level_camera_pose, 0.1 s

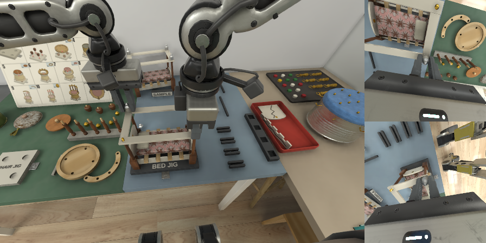R 31 270 210, 0 100 0, 0 0 -100, 17. L -149 271 292, 0 100 0, -100 0 -7, 17. Base. Head -6 49. Camera 444, 0 75 66, 100 0 0
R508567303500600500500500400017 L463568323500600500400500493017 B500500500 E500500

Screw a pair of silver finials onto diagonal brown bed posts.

R508567303500600500500500400032 L463568323500600500400500493032
